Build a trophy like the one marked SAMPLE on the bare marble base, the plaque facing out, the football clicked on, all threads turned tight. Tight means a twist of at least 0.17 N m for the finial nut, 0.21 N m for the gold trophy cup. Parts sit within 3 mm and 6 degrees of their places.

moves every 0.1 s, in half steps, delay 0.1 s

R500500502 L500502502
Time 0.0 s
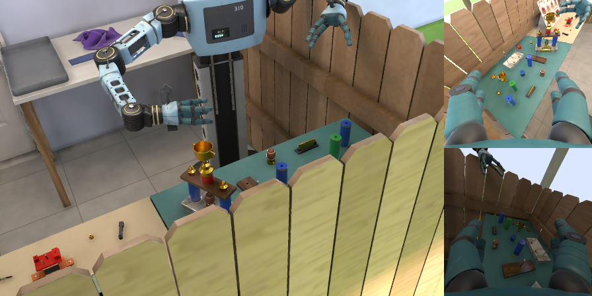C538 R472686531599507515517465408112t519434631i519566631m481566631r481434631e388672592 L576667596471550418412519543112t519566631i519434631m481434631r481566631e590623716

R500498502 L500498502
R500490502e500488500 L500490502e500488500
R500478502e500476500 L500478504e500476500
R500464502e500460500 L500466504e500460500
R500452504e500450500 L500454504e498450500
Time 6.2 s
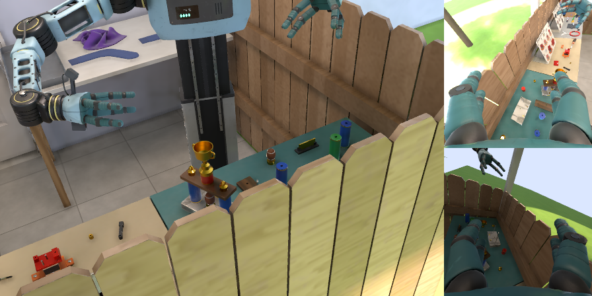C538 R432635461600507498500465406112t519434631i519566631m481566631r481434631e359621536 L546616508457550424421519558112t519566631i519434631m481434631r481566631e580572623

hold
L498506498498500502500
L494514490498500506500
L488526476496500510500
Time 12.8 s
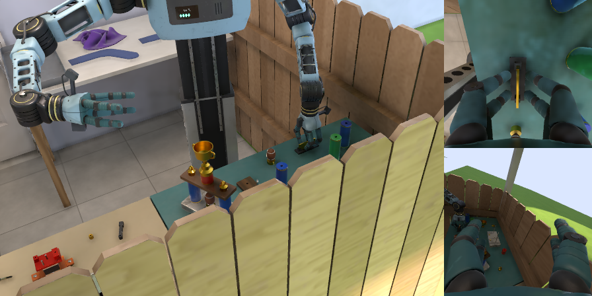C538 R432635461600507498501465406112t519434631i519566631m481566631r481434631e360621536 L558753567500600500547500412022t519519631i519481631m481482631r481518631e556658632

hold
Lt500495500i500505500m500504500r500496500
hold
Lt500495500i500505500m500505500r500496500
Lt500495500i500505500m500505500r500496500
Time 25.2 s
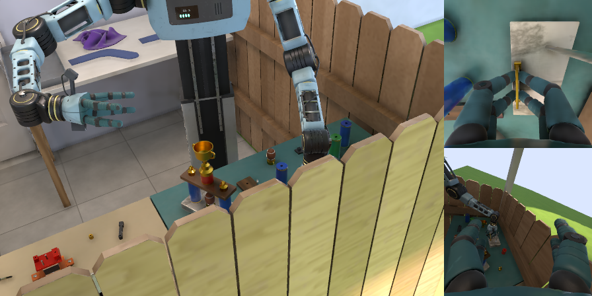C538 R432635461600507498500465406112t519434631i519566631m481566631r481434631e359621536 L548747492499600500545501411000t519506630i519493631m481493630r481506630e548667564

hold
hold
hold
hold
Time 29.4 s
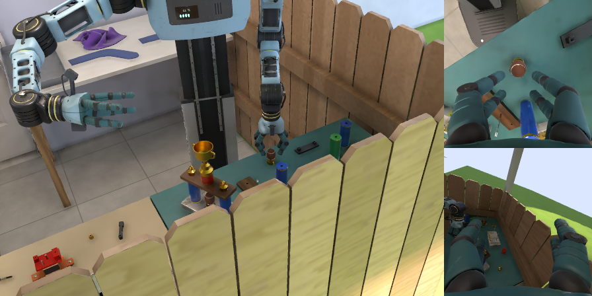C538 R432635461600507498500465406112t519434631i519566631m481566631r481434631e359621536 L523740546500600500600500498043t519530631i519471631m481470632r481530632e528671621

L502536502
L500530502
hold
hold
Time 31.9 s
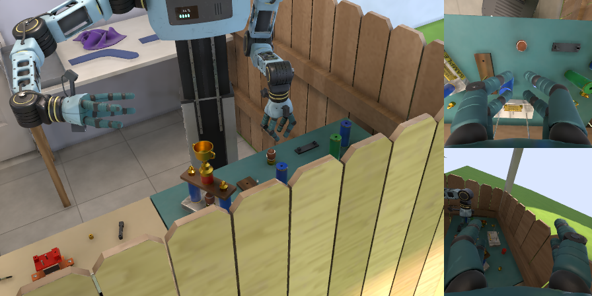C538 R432635460600507498501465406112t519434631i519566631m481566631r481434631e359621536 L528716536500600500587500549017t519517631i519484631m481483631r481517631e517673612

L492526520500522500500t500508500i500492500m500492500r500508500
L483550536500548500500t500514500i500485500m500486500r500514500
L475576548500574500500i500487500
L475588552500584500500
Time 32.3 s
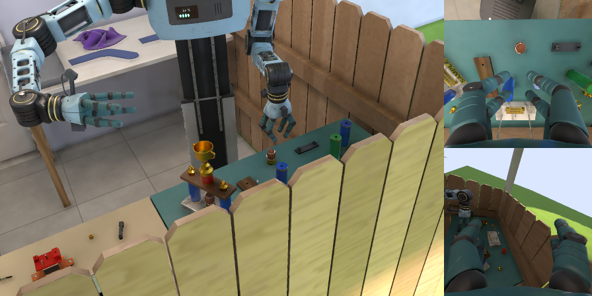C538 R431635461600507498500465406112t519434631i519566631m481566631r481434631e359621536 L527719539500600500591500541030t519524631i519477631m481477631r481523631e519673614

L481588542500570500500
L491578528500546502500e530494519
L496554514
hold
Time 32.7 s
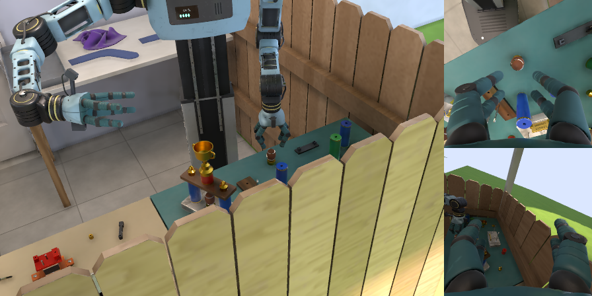C538 R432635461600507498501465406112t519434631i519566631m481566631r481434631e359621536 L523732545501600500600499502045t519531631i519469631m481469631r481531631e528671621

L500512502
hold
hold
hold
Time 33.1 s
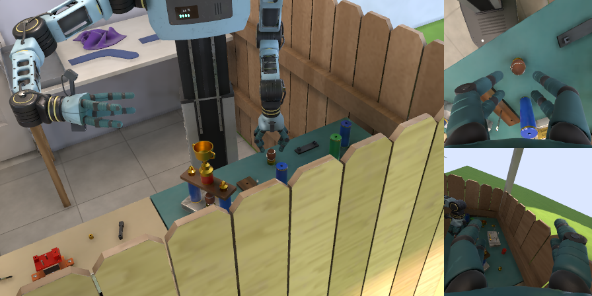C538 R431635461600507498500465406112t519434631i519566631m481566631r481434631e360621536 L523736546500600500600500499045t519531631i519469631m481469631r481531631e528671621

L502516502498500500500
L500532500
L500548500
L500554500
L502550500
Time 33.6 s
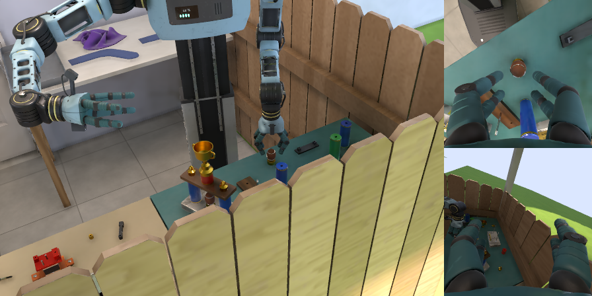C538 R431635461600507498500465406112t519434631i519566631m481566631r481434631e360621536 L523740546500600500600500499045t519531631i519469631m481469631r481531631e528671621

L502542502
L502528502
hold
hold
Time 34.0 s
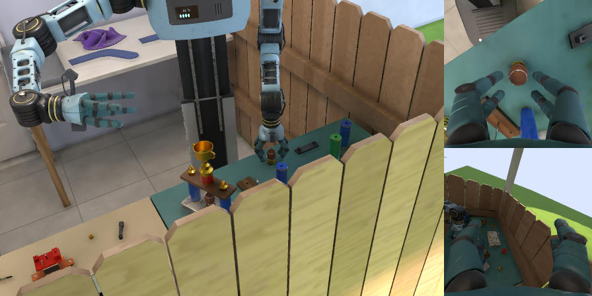C538 R432635461600507498500465406112t519434631i519566631m481566631r481434631e359621536 L523747545500600500600500499045t519531631i519469631m481469631r481531631e528672619

hold
hold
Lt500488500i500512500m500512500r500488500
hold
Lt500489500i500512500m500512500r500488500
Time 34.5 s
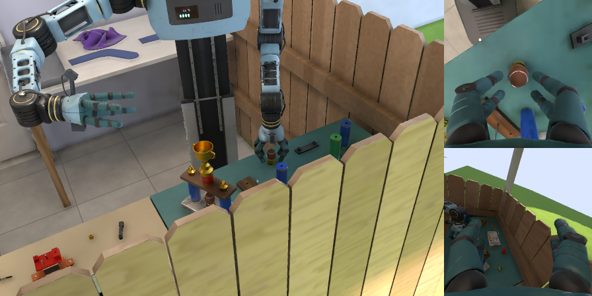C538 R431635461600507498500465406112t519434631i519566631m481566631r481434631e360621536 L523747545500600500600500499040t519528631i519471631m481471631r481529631e528672619

Lt500494498i500509497m500510497r500490497
Lt500485493i500523490m500521490r500479490
Lt500477488i500535481m500530482r500470482
Lt500478490i500533483m500523487r500478487
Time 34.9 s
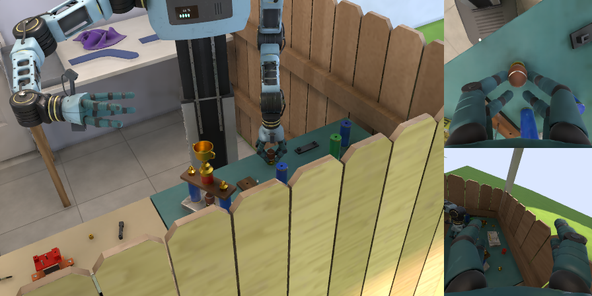C538 R431635461600507498500465406112t519434631i519566631m481566631r481434631e360621536 L523747545500600500600500499025t519520631i519478631m481488628r481512628e528672619

Lt500478490i500535481r500484490
Lt500477490i500537480m500518490r500483490
Li500537479m500518489r500482489
L502498502
L502492502
L504476500500502500500t500478490i500536480r500483490
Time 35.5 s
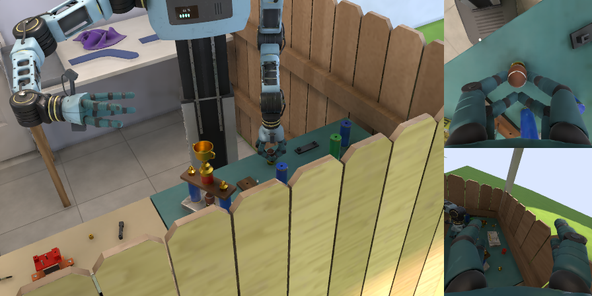C538 R432635461600507498501465406112t519434631i519566631m481566631r481434631e360621536 L523747545500600500600500499024t519519630i519479631m481495625r481505625e528672619

L508456496500506500500
L524438484500516500500
L549430463500528500500e537510473
L573428443500542500500e557514451
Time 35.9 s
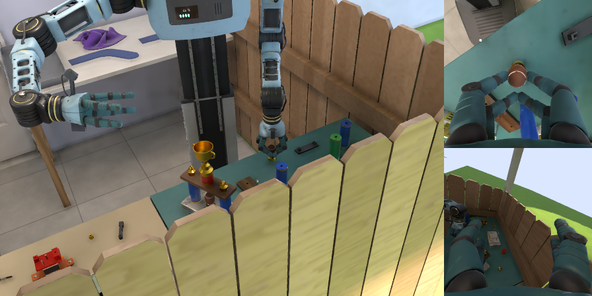C538 R431635461600507498500465406112t519434631i519566631m481566631r481434631e360621536 L524741544500600499600500495024t519519630i519479631m481495625r481505625e530672620

L591434426500554500500e573514431
L594440416500562500500e584510416
L592446408500568500500e586504406
L580454398500572500500m500517490e582498394
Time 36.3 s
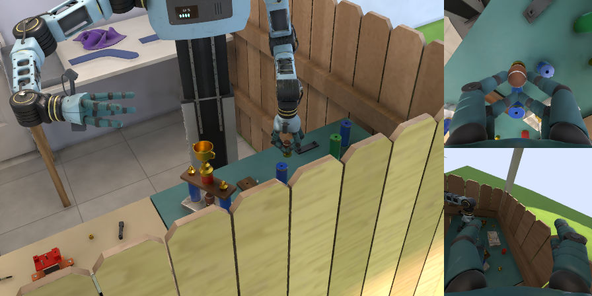C538 R432635461600507498500465406112t519434631i519566631m481566631r481434631e360621536 L537730533500600499595500469024t519519630i519479631m481495625r481505625e540674610

L566462387500576500500e572490381
L546472377500576500500e556482371
L528482369498576500500e539476365
L511490364498572500500e521470364
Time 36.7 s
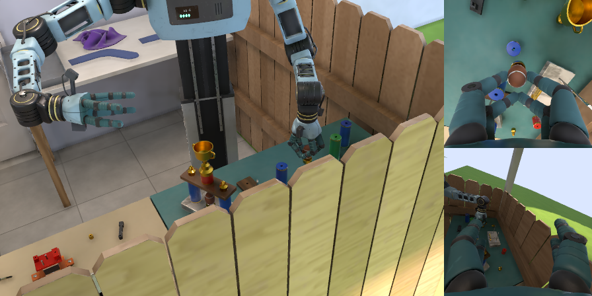C538 R432635461600507498500465406112t519434631i519566631m481566631r481434631e359621536 L548723515500600500574501432024t519519630i519479631m481495625r481505625e553673592

L501496362498568500500e505462362
L495510366498562500500e489456366
L494528376496556500500t500479491r500484490
L494548404496544498500
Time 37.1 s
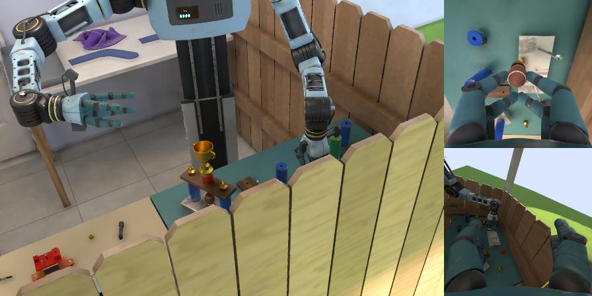C538 R432635461600507498500465406112t519434631i519566631m481566631r481434631e359621536 L549722493499600501542501409024t519519630i519479631m481495625r481505625e555667569

L497562442496530498500
L498560476496518498500
hold
hold
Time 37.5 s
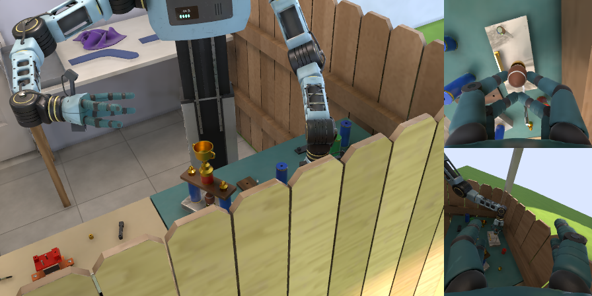C538 R432635460600507498500465406112t519434631i519566631m481566631r481434631e359621536 L549730480500600501522501402024t519519630i519479631m481495625r481505625e550661555

hold
hold
L500504502
hold
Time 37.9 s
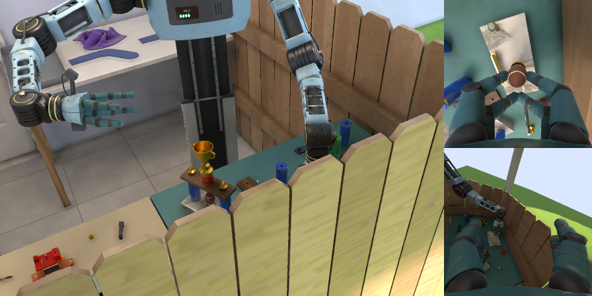C538 R432635461600507498500465406112t519434631i519566631m481566631r481434631e359621536 L549733480500600500521500402024t519519630i519479631m481495625r481505625e550662555

hold
L500508502502500502500
L500514502
L500520502504500502500
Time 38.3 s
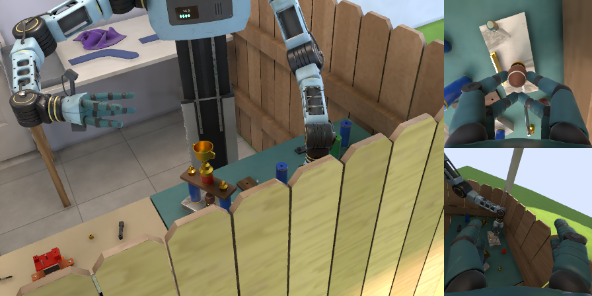C538 R432635461600507498501465406112t519434631i519566631m481566631r481434631e359621536 L549733480500600500521500402024t519519630i519479631m481495625r481505625e550662555

L502520502504500502500
L502520504
L502516504
L500514502
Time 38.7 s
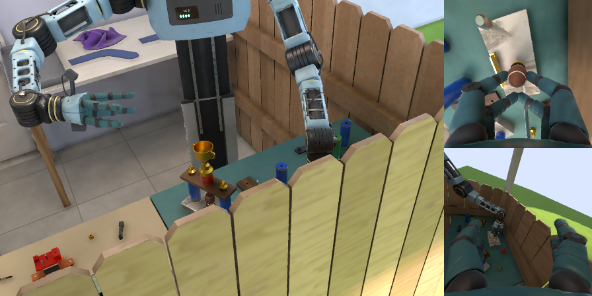C538 R432635461600507498500465406112t519434631i519566631m481566631r481434631e359621536 L549736480499600502521503402024t519519630i519479631m481495625r481505625e548660553

L500514502
L500516502
L500514502
L502512502
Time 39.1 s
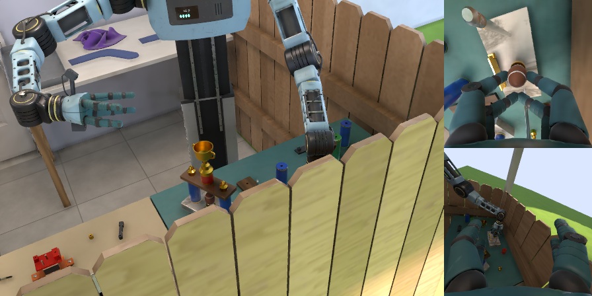C538 R432635461600507498500465406112t519434631i519566631m481566631r481434631e359621536 L549739480499600502521503402024t519519630i519479631m481495625r481505625e547660552

L502506502
hold
hold
L500506502
L500512502
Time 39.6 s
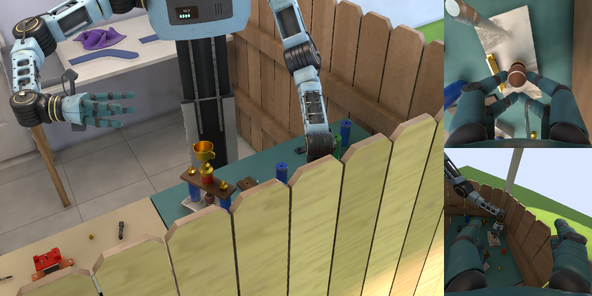C538 R432635461600507498501465406112t519434631i519566631m481566631r481434631e359621536 L549740480499600502521503402024t519519630i519479631m481495625r481505625e547660551

L500516502
L500518502
L500522504
L500526504i500537479m500517489r500483490
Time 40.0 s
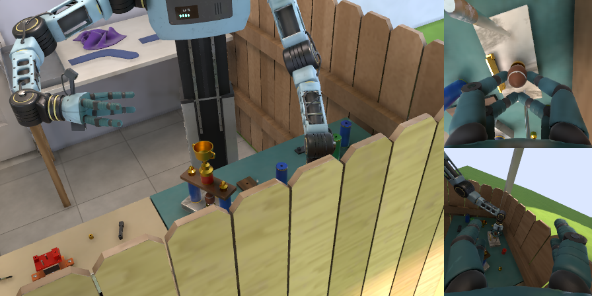C538 R431635461600507498500465406112t519434631i519566631m481566631r481434631e359621536 L549740480499600502521502402024t519519630i519479631m481495625r481505625e546659550

hold
Lt500477489i500537480m500518488r500482489
hold
L500522502500500504500
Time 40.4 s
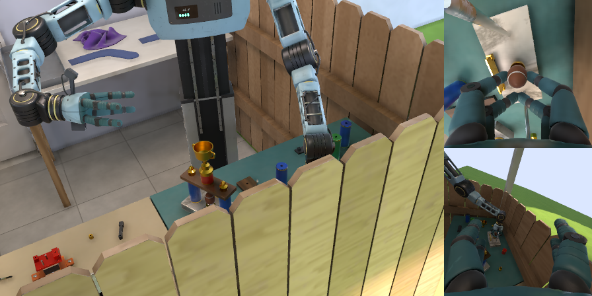C538 R431635461600507498501465406112t519434631i519566631m481566631r481434631e360621536 L549741480500600502521502402024t519519629i519479630m481495625r481505625e546658549

hold
hold
hold
L500512504
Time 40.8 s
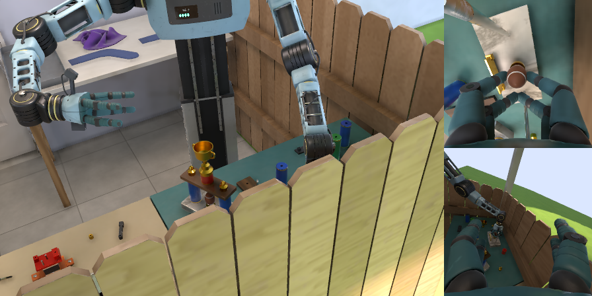C538 R431635461600507498500465406112t519434631i519566631m481566631r481434631e360621536 L549741480500600503521503402024t519518629i519478630m481495625r481505625e546658549

L500502504
L500496504
L500492504
L500490504
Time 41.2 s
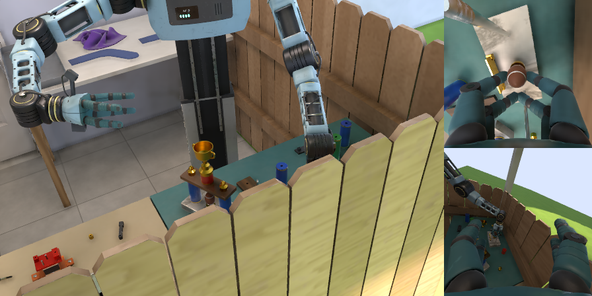C538 R432635460600507498501465406112t519434631i519566631m481566631r481434631e360621536 L549741480499600503521503402024t519518629i519478630m481495625r481505625e546659550

hold
hold
hold
hold
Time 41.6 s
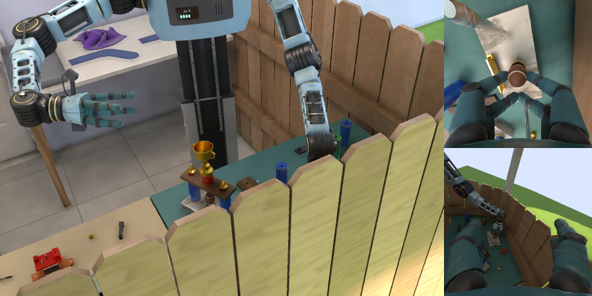C538 R432635460600507498501465406112t519434631i519566631m481566631r481434631e359621536 L549740480498600502521503402023t519519629i519479630m481495625r481505625e547660552

L498498502
L498502502
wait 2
L500502502
hold
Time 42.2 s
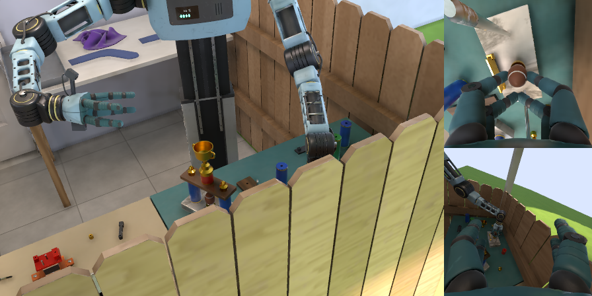C538 R432635461600507498501465406112t519434631i519566631m481566631r481434631e359621536 L549740480498600502521503402023t519519629i519479630m481495625r481505625e547660551

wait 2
Lt500488496i500520493m500510495r500490495
Lt500499500i500499500m500501500r500501500
Lt500502500i500498500m500498500r500502500
Lt500504500i500496500m500496500r500504500
Lt500510501i500491500m500484503r500514503
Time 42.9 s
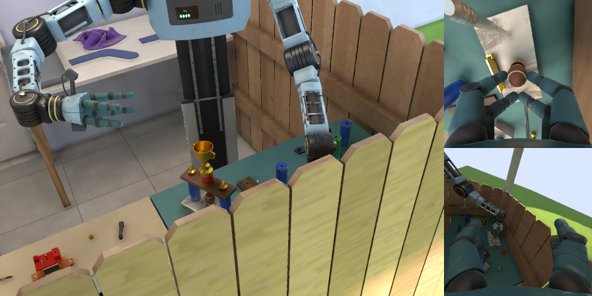C538 R432635461600507498501465406112t519434631i519566631m481566631r481434631e359621536 L549740480498600502521503402028t519521630i519476631m481493626r481508626e547659551

Lt500513501i500490500m500481504r500518504
Lt500507501i500495500m500482504r500517504
Li500499500m500488502r500512502
Lm500493501r500507501
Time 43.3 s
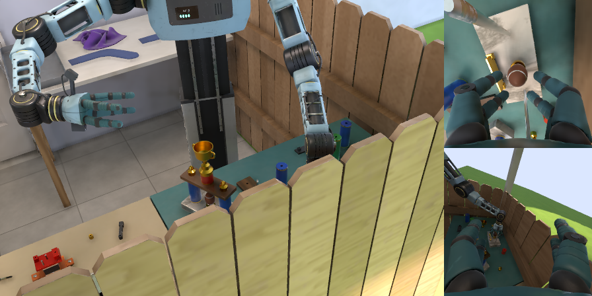C538 R432635461600507498501465406112t519434631i519566631m481566631r481434631e359621536 L548740480498600502521503402047t519532631i519468631m481475630r481525630e547659551

Lm500496501r500504501
L500484502r500503501
L500450502
L502426508486502496500
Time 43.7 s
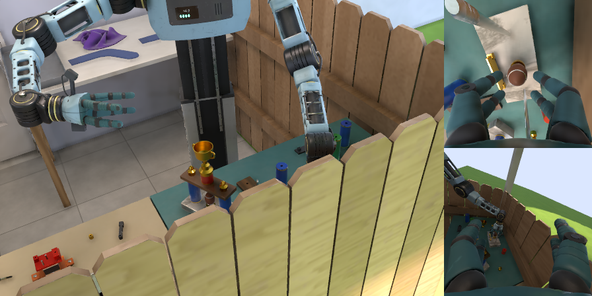C538 R432635461600507498501465406112t519434631i519566631m481566631r481434631e359621536 L548739480498600502521502402046t519531631i519469631m481470631r481530631e547660551

L504420520466510489500
L511428542446520479500
L513438572437530471500e591526670
L512450602439542463500e609492676
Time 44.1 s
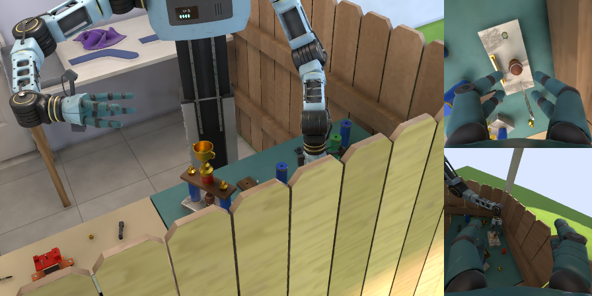C538 R432635460600507498501465406112t519434631i519566631m481566631r481434631e359621536 L550726483506598482514482403046t519531631i519469631m481469631r481531631e555666565

L504462626447554455500e617456668
L479474636463562453500
L444484631481566452500
L410494614501564450500
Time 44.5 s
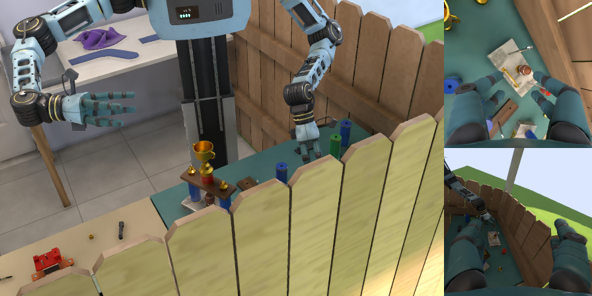C538 R432635461600507498501465406112t519434631i519566631m481566631r481434631e359621536 L551719501520585452479456413046t519531631i519469631m481469631r481531631e572662593

L386502594519558446500e486512490
L383520574527546435500e455538445
L397544554523532426500e421558429
L423560535513520430500
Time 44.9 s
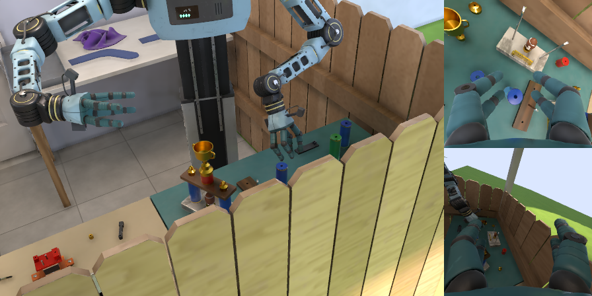C538 R432635461600507498501465406112t519434631i519566631m481566631r481434631e359621536 L534721516531582452442477422046t519531631i519469631m481469631r481531631e573662596

L452564521507510446500
L476552510503504466500
L492532506
L500516504
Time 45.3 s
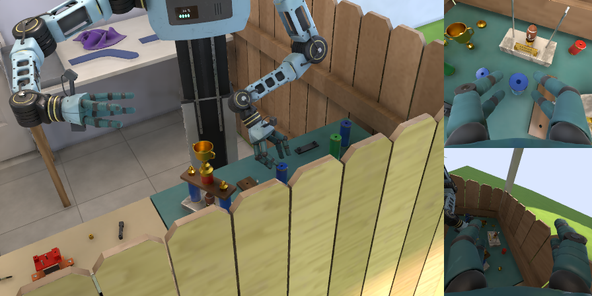C538 R431635461600507498500465406112t519434631i519566631m481566631r481434631e359621536 L526730520552571453433499425046t519531631i519469631m481469631r481531631e559670588

hold
L502504502
hold
hold
L500516502t500502500i500498500m500498500r500502500
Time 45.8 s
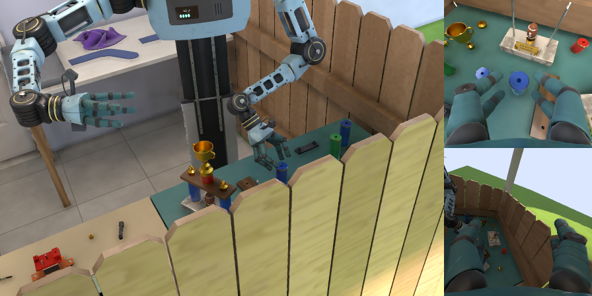C538 R432635461600507498500465406112t519434631i519566631m481566631r481434631e359621536 L526731520553571453433500426046t519531631i519469631m481469631r481531631e558671587

L500530500
L500542500m500498500
L500546500
L500544502
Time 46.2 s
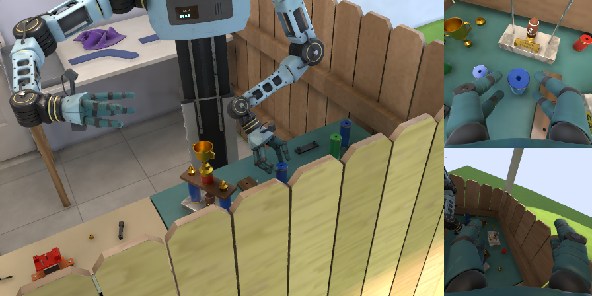C538 R432635461600507498500465406112t519434631i519566631m481566631r481434631e359621536 L526735520553571453433500425049t519533631i519467631m481468631r481533631e556671587

L502538502
hold
hold
L500506502
